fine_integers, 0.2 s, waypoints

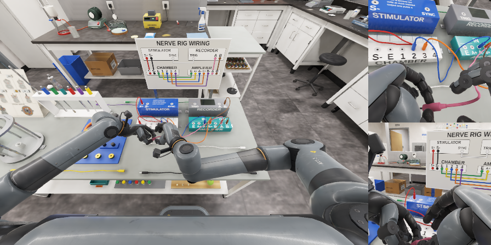R 428 116 185, 24 62 -75, 96 -5 28, 27, tips 17 25 123, 26 69 124, 6 69 124, -13 41 66. L 431 147 131, -41 -69 -60, -84 2 55, 0, tips 16 -35 107, 25 -55 109, 6 -45 64, -14 -43 56. Base. Head 0 52. Camera 126 0 663, 62 0 -79, 0 -100 0
42804,11552,18491,-18648,-19640,-9597,2736,1687,2498,12333,2551,6877,12437,560,6890,12427,-1314,4058,6637,43064,14712,13062,17253,-13908,1605,0,1601,-3492,10700,2470,-5539,10870,560,-4521,6362,-1354,-4263,5648,0,0,0,-3,9066

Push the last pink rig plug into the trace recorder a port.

42702,12101,17834,-18652,-19626,-9600,2720,1682,2510,12332,2544,6906,12437,560,6956,12438,-1333,4016,6615,43037,14724,13028,17213,-13828,1652,0,1874,-4433,10278,2373,-4662,10345,560,-4529,6364,-1338,-4224,5679,-2,0,-4,0,9066
